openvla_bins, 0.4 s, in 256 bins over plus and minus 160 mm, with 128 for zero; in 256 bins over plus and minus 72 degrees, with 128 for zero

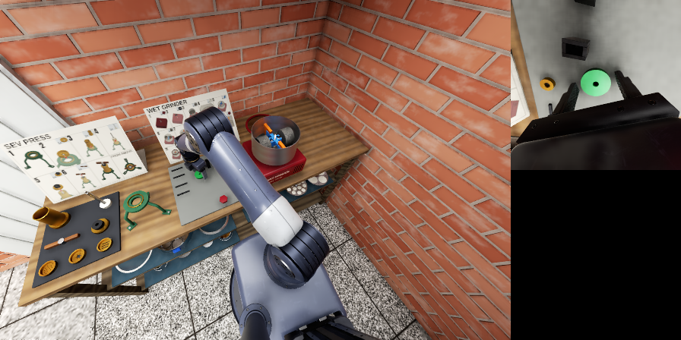R -289 15 886, 0 58 81, 80 48 -35, 70. Base. Camera 757, 0 -58 -81

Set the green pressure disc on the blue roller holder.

128 129 130 128 128 128 71 128 128 128
